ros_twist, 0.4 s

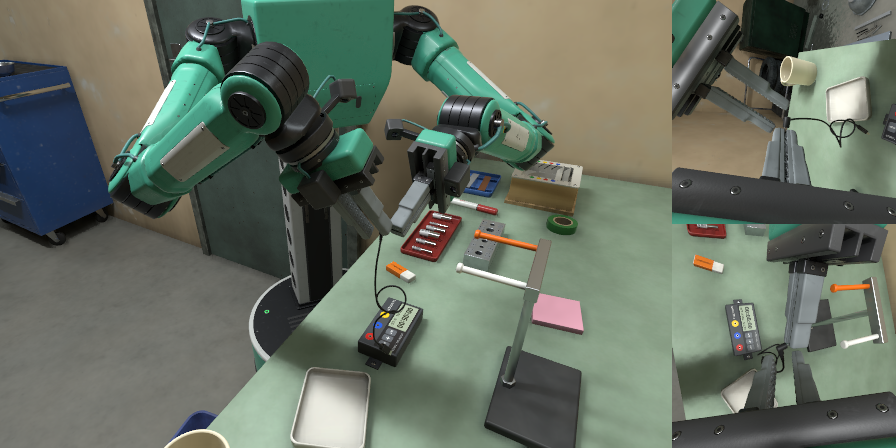R 702 -126 245, 11 54 -84, 68 58 46, 18. L 701 -88 238, 50 -76 -42, -26 33 -91, 1. Camera 1112 -306 512, -82 26 -51, 32 95 -3

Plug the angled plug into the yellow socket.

right_twist: {linear: {x: 0.008, y: 0.001, z: 0.039}, angular: {x: 0.00, y: 0.45, z: -0.56}}
right_gripper: {position: 0.018}
left_twist: {linear: {x: 0.000, y: 0.000, z: 0.000}, angular: {x: -0.95, y: 1.46, z: 0.81}}
left_gripper: {position: 0.000}
